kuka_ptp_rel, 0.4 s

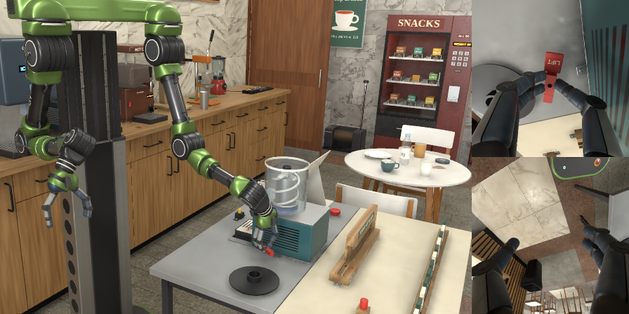R joints -3 -36 143 -41 -98 -91, 269 -284 1032, 18 0 -98, 3 100 1, 100, tips 0 -59 145, 12 58 147, -12 58 146. L joints 5 15 63 -42 -72 -91, 547 329 825, 0 1 -100, 14 99 1, 10, tips 0 14 144, 12 -13 147, -12 -14 147. Torso joints 773. Base. Camera 1527 -826 1623, -68 68 -29, 70 71 3

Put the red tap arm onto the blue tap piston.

R: PTP_REL {A1 -0.05, A2 0.09, A3 -0.05, A4 -0.02, A5 -0.08, A6 0.00}
R: GRIP(100.0)
L: PTP_REL {A1 0.87, A2 -9.96, A3 25.30, A4 -0.24, A5 -15.64, A6 -5.21}
L: GRIP(0.0)
